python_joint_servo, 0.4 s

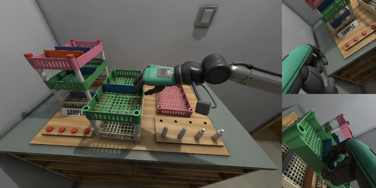R joints 93 70 -76 134 92 -34 -19, 427 -48 1071, 44 31 -84, 12 91 40, 16, tips 15 31 125, 24 62 126, 6 62 125, -10 41 65, -22 40 58. L joints 120 134 -67 132 111 -92 -6, 227 445 1112, 0 0 -100, -99 15 0, 19, tips 17 -23 107, 17 -71 107, 7 -44 74, -10 -40 66, -21 -39 60. Torso joints 235. Base. Camera 148 -9 1296, 76 -9 -64, -10 -99 1
right.servo_j([1.629, 1.230, -1.324, 2.346, 1.606, -0.592, -0.339])
right.gripper.move(0.016)
right.move_thumb(0.015, 0.031, 0.125)
right.move_index(0.024, 0.062, 0.126)
right.move_middle(0.006, 0.062, 0.125)
right.move_ring(-0.010, 0.041, 0.065)
right.move_little(-0.022, 0.040, 0.058)
left.servo_j([2.096, 2.335, -1.172, 2.306, 1.933, -1.612, -0.107])
left.gripper.move(0.019)
left.move_thumb(0.017, -0.023, 0.107)
left.move_index(0.017, -0.071, 0.107)
left.move_middle(0.007, -0.044, 0.074)
left.move_ring(-0.010, -0.040, 0.066)
left.move_little(-0.021, -0.039, 0.060)
torso.move(0.235)
base.move(0.000, 0.000, 0.000)

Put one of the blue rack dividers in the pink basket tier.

right.servo_j([1.718, 1.125, -1.338, 2.176, 1.558, -0.651, -0.106])
right.gripper.move(0.014)
right.move_thumb(0.015, 0.032, 0.124)
right.move_index(0.024, 0.061, 0.126)
right.move_middle(0.006, 0.061, 0.125)
right.move_ring(-0.010, 0.040, 0.066)
right.move_little(-0.021, 0.039, 0.060)
left.move_index(0.017, -0.071, 0.108)
left.move_middle(0.006, -0.044, 0.074)
